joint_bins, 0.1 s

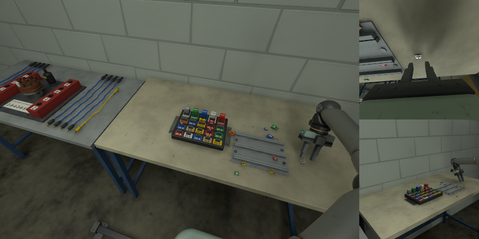R joints 51 82 76 57 -72 113 -173, 558 -269 41, -50 2 -87, -4 -100 0, 31. Torso joints 518. Base. Camera 10 173 688, 67 20 -71, 28 -96 0

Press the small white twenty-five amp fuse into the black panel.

128 128 128 128 128 128 128 71 128 128 128 128
